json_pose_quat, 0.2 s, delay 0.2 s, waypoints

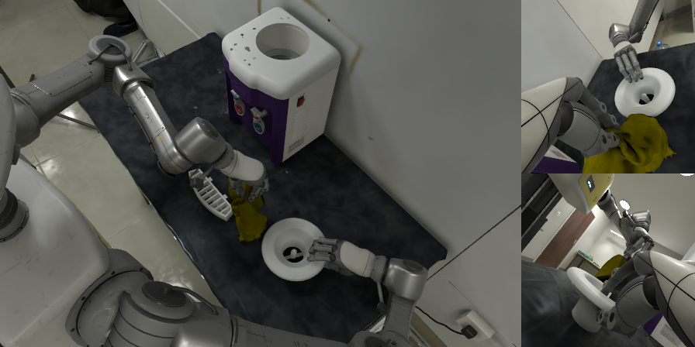R 478 -321 66, -19 67 -72, -20 69 69, 16, tips 16 34 134, 26 67 136, 7 66 136, -11 71 132. L 462 -101 188, 0 0 -100, -56 83 -1, 3, tips 16 -37 135, 26 -53 135, 5 -60 136, -12 -52 131. Base. Camera 100 -424 1088, 41 32 -85, 64 -77 1
{"right": {"position": [0.478, -0.321, 0.066], "rotation": [0.051, 0.130, -0.918, -0.371], "gripper": 0.016, "thumb": [0.016, 0.034, 0.134], "index": [0.026, 0.067, 0.136], "middle": [0.007, 0.066, 0.136], "ring": [-0.011, 0.071, 0.132]}, "left": {"position": [0.462, -0.101, 0.188], "rotation": [0.001, -0.292, 0.956, -0.003], "gripper": 0.003, "thumb": [0.016, -0.037, 0.135], "index": [0.026, -0.053, 0.135], "middle": [0.005, -0.060, 0.136], "ring": [-0.012, -0.052, 0.131]}, "base": [0.000, 0.000, 0.000]}

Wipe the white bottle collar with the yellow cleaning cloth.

{"right": {"rotation": [0.051, 0.126, -0.919, -0.370], "gripper": 0.001, "thumb": [0.021, 0.068, 0.120], "index": [0.022, 0.046, 0.128], "middle": [0.006, 0.055, 0.131], "ring": [-0.012, 0.065, 0.130]}, "left": {"position": [0.462, -0.100, 0.188], "rotation": [-0.003, -0.291, 0.957, 0.001], "gripper": 0.001, "thumb": [0.021, -0.075, 0.117], "index": [0.019, -0.032, 0.125], "middle": [0.006, -0.047, 0.130], "ring": [-0.012, -0.051, 0.131]}, "base": [0.000, 0.001, 0.000]}
